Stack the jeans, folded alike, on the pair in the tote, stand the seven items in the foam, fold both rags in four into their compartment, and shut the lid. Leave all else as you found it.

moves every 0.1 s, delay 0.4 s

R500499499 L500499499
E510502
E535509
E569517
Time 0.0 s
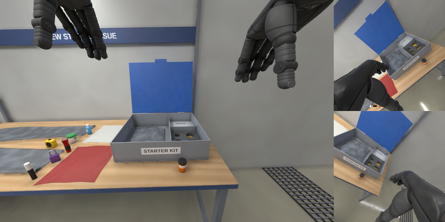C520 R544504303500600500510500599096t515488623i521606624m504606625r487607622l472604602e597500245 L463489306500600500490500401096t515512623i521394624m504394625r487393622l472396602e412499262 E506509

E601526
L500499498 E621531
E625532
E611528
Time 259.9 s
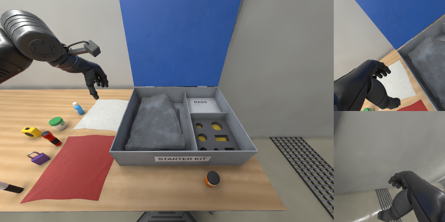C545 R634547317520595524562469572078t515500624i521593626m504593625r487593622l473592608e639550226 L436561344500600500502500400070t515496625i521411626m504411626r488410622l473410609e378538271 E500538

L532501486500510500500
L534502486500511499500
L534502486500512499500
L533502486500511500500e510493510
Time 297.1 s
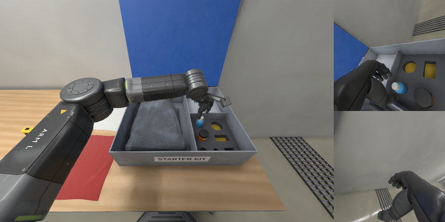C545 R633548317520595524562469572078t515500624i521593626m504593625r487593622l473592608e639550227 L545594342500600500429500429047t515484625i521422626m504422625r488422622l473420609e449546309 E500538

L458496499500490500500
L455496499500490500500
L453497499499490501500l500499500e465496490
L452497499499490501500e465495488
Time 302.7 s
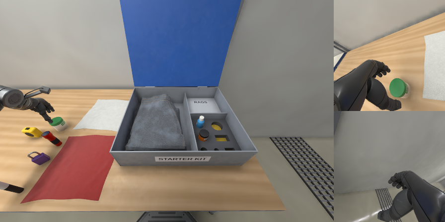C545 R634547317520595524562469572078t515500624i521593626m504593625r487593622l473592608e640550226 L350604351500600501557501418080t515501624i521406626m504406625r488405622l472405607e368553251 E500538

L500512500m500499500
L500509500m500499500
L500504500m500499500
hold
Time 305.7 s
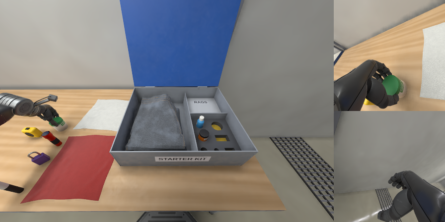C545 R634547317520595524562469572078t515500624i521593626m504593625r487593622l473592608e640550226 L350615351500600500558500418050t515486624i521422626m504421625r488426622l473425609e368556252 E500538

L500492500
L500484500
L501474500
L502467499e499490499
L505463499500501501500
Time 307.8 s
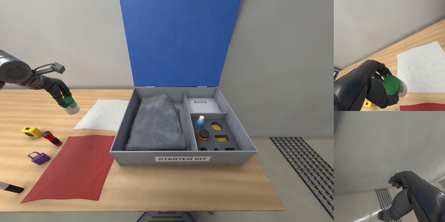C545 R634548317520595524562469572078t515500624i521593626m504593625r487593622l473592608e640550226 L391577348499600499534500406050t515487624i521423626m503422626r488429622l473427609e369547254 E500538

L546494498500510500500e509491517
L545495498500509500500e510492518
L545496497500509499500e511494519
L544497497500509500500e512494520
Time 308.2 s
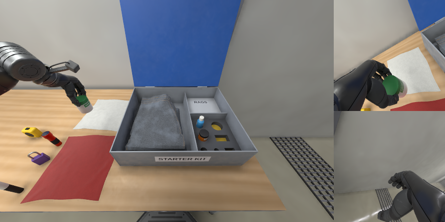C545 R634548317520595524562469572078t515500624i521593626m504593625r487593622l473592608e639550226 L409574347499600500521500402050t515487624i521423626m503422626r488429622l473427609e371545259 E500538

L544498498500510500500e514494521
L544499498500510500500e515494521
L543499497500509499500e516494521
L543499497500509499500e519493522
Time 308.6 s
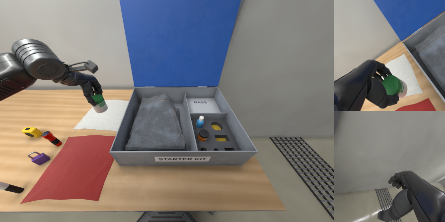C545 R634548317520595524562469572078t515500624i521593626m504593625r487593622l473592608e639550226 L426573346499600500509500400050t515487624i521423626m503422626r488429622l473427609e375542267 E500538

L544499497500509499500
L544498498500509500500
L543499498500509500500
L544499498500509500500
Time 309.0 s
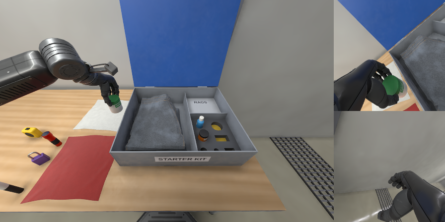C545 R634548317520595524562469572078t515500624i521593626m504593625r487593622l473592608e639550226 L446573345499600500494500400050t515487624i521423626m503422626r488429622l473427609e381539276 E500538

L543499497500509499500
L543499497500509499500e526493519
L543499497500509500500
L544498498500510500500
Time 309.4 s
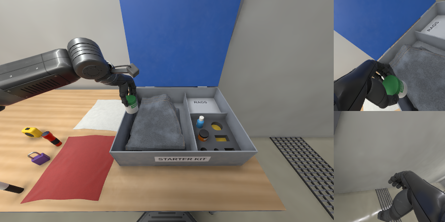C545 R634548317520595524562469572078t515500624i521593626m504593625r487593622l473592608e639550226 L465573344499600500481500402050t515487624i521423626m503422626r488429622l473427609e390537285 E500538

L544498498500510500500
L542499498501509499500
L543499497501509499500
L543499497500509499500m501508498e534495513
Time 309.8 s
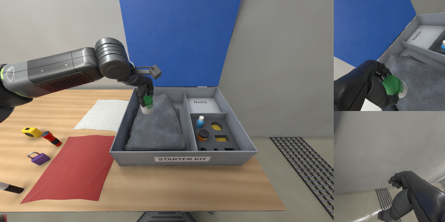C545 R634548317520595524562469572078t515500624i521593626m504593625r487593622l473592608e639550226 L483573343499600500469500405050t515487624i521423626m503422626r488429622l473427609e401535293 E500538

L544498498500509500500e536495512
L543498498500509500500e536499511
L543499498500509500500e537501510
L543499498501508499500e537501508
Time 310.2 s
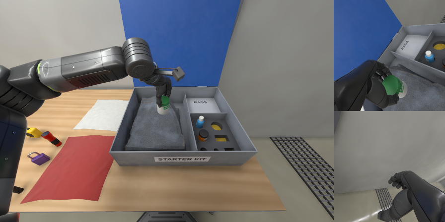C545 R634548317520595524562469572078t515500624i521593626m504593625r487593622l473592608e639550226 L499573343499600500458500409050t515487624i521423626m503422626r488429622l473427609e414535300 E500538

L545499498501508499500e539500506
L546500498501507499500
L548502498500507500500
L547504498500507500500
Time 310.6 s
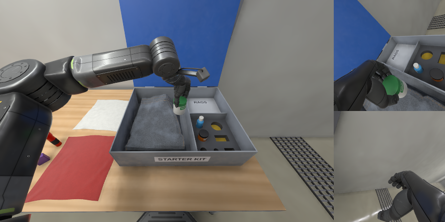C545 R634548317520595524562469572078t515500624i521593626m504593625r487593622l473592608e639550226 L519573342499600499445499416050t515487624i521423626m504422626r488429622l473427609e428534305 E500538

L546505498500507499500
L543507498501507499500
L539508499501506499500e539505494
L535511500501506500500
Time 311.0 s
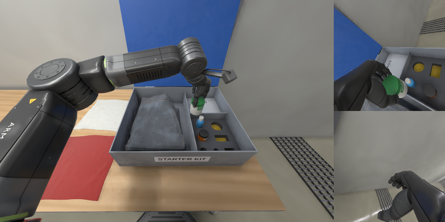C545 R633548317520595524562469572078t515500624i521593626m504593625r487593622l473592608e639550227 L538574342499600500437499423050t515487624i521423626m504422626r488429622l473427609e446535307 E500538

L531515500500505500500
L524526500
L517534500
L508536500501500499500
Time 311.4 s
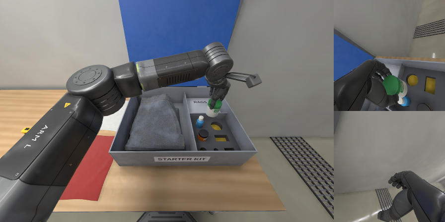C545 R633548317520595524562469572078t515500624i521593626m504593625r487593622l473592608e639550227 L557577341499600500429500429050t515487624i521423626m504422626r488429622l473427609e462538305 E500538

L502531499
L499523499
L499515499e502504499
L499507499e503501499
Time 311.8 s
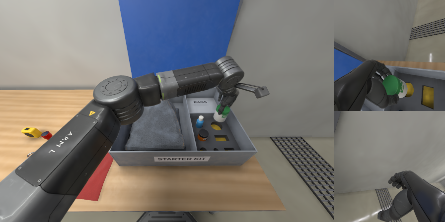C545 R633548317520595524562469572078t515500624i521593626m504593625r487593622l473592608e638550227 L567587342499600500426499433050t515487624i521423626m504422626r488429622l473427609e473544303 E500538

hold
hold
hold
hold
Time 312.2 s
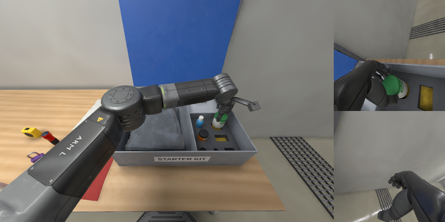C545 R633548317520595524562469572078t515500624i521593626m504593625r487593622l473592608e639550227 L569597342500600500426500433050t515487624i521423626m504422626r488429622l473427609e474549304 E500538

hold
L498497499
L497497498
hold
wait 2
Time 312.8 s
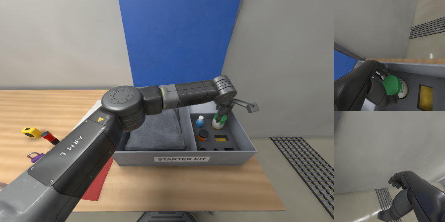C545 R633548317520595524562469572078t515500624i521593626m504593625r487593622l473592608e638550227 L568599342500600500426500433050t515487624i521423626m504422626r488429622l473427609e474550304 E500538

Lm501509497
L500501499
L500503499
L500504499
L499504499
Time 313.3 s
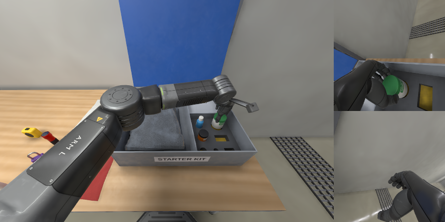C545 R633548317520595524562469572078t515500624i521593626m504593625r487593622l473592608e638550227 L568599342500600500426500433050t515487624i521423626m504422626r488429622l473427609e473550304 E500538

L499505499
L498505499
L498505499
L498504499
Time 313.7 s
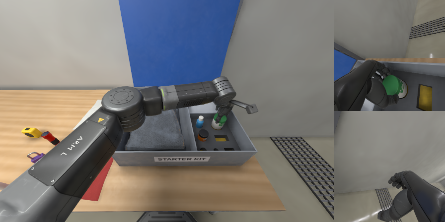C545 R633548317520595524562469572078t515500624i521593626m504593625r487593622l473592608e638550227 L568600342500600500426500433050t515487624i521423626m504423625r488429622l473427609e473550304 E500538

L499504499
L499504499
L499505499
L499504499
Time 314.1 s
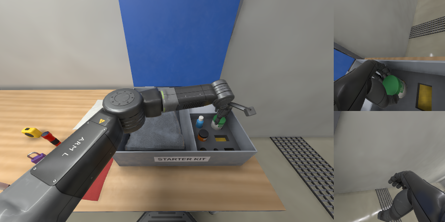C545 R633548317520595524562469572078t515500624i521593626m504593625r487593622l473592608e638550227 L568603342500600500426500433050t515487624i521423626m504423625r488429622l473427609e473552304 E500538

L499504499
L499504499
L499505499
L499498499
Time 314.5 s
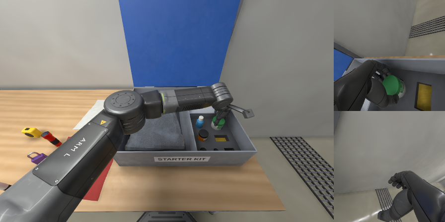C545 R633548317520595524562469572078t515500624i521593626m504593625r487593622l473592608e638550227 L568606342500600500426500433050t515487624i521423626m504423625r488429622l473427609e473553304 E500538

hold
hold
hold
hold
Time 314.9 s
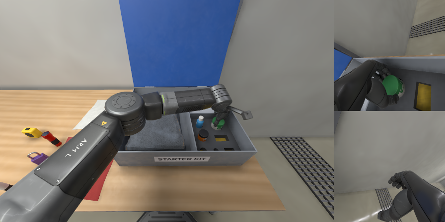C545 R633548317520595524562469572078t515500624i521593626m504593625r487593622l473592608e639550227 L568607342500600501426500433050t515487624i521423626m504423625r488429622l473427609e474555304 E500538

hold
L499499499t502480497i500511498m500508498
Lt501491499i500505499m500503499
Lt500501500i500499500m500499500
Lr500499500l500499500
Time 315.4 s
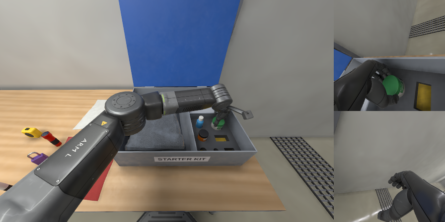C545 R633548317520595524562469572078t515500624i521593626m504593625r487593622l473592608e638550227 L568607342500600500426500433050t515487624i521423626m504423625r488429622l473427609e474554304 E500538

Lt500502500i500499500m500499500r500498500l500498500
Lt500502500i500498500m500498500r500496500l500496500
Lt500504500i500496500m500496500r500495500l500495500
Lt500506500i500492500m500492500r500487500l498483500
Lt500504500r500486500l498482499
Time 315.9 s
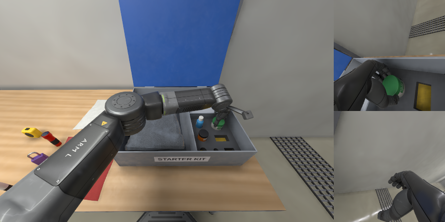C545 R633548317520595524562469572078t515500624i521593626m504593625r487593622l473592608e638550227 L568607342500600500426500433053t515489624i521421626m504421625r488429622l473427609e474554304 E500538

Lm500496500l498482497
Li500499500l497484496
Ll499498499
Lt500499500l499501501
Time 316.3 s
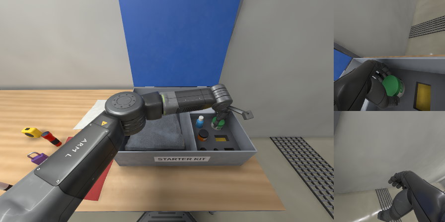C545 R633548317520595524562469572078t515500624i521593626m504593625r487593622l473592608e639550227 L568607342500600500426500433061t515492624i521417626m504417625r488423622l474424610e474554304 E500538

Lr498495499l499503501
Lr498494499
Lr498493499
L498498501m500499500r498492500
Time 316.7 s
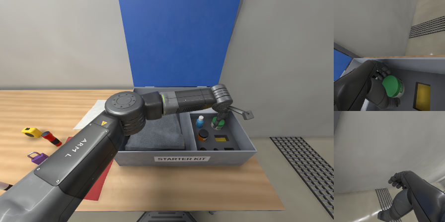C545 R633548317520595524562469572078t515500624i521593626m504593625r487593622l473592608e639550227 L569606342500600501426500433067t515495624i521413626m504413625r489416622l473408608e474554304 E500538

L498492502r498491500
L498483502
L497473502r498493500
L494465501499498501500
L489456498499496500500r501502500
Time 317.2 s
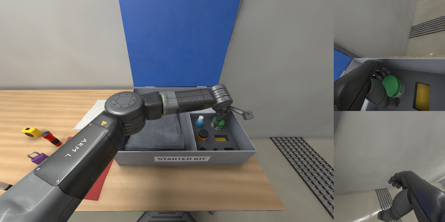C545 R633548317520595524562469572078t515500624i521593626m504593625r487593622l473592608e639550227 L568606342500600501426500433066t515494624i521413626m504412625r488414621l472410609e474554304 E500538

L482456495500495500500r501505500l500502500e487473502
L475465495500494500500t500494500i500503500m500502500r501507500e481476504
L471480496500493500500t500498500i500502500m500503500r501503500e475483504
L466489497500493500500t500493500i500503500m500502500r500503500
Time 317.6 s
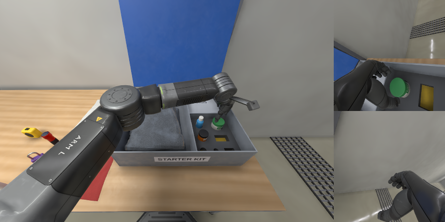C545 R633548317520595524562469572078t515500624i521593626m504593625r487593622l473592608e638550227 L567595342499600500427499431067t515494624i521413626m504412625r486406621l472410609e473550304 E500538

L463492497500493500500t500501500i500501500m500501500
L458494497499492500500i500500499
L455494498499493500500i500499500
L451495499500493500500
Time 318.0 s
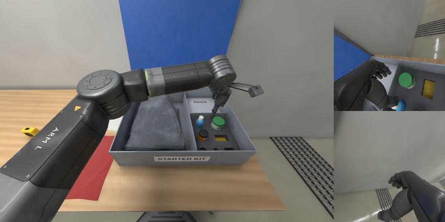C545 R633548317520595524562469572078t515500624i521593626m504593625r487593622l473592608e639550227 L557583341500600500434500425061t515490624i521415626m504414625r487412621l472412609e464540306 E500538

L449495498500493501500e457495498
L448496498500493501500e457493495
L447496499499493500500e456496493
L445497499499492500500e456499491
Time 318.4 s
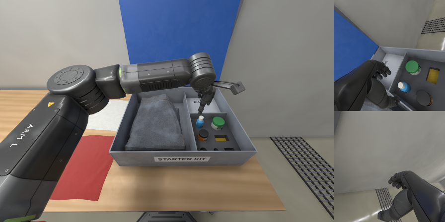C545 R633548317520595524562469572078t515500624i521593626m504593625r487593622l473592608e639550227 L540581340500600500442500419062t515491624i521415625m504414625r487414621l472412609e449538307 E500538

L445498499499492500500e456499488
L445497499500493501500
L447498499500493501500t500499500r500501500l500501500
L450499498500493500500t500494500i500503500m500502500
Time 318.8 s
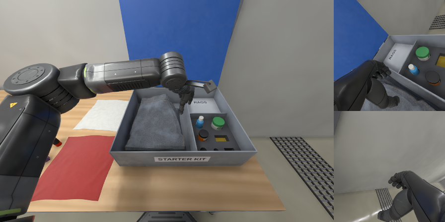C545 R633548317520595524562469572078t515500624i521593626m504593625r487593622l473592608e639550227 L519580340500600500451500413062t515491624i521414626m504414625r487414621l472412609e430537306 E500538

L451499498500494500500t500499500i500501500m500501500
L451499498500495500500t500501500
L451499499499495500500e465502476
L451500499499495501500
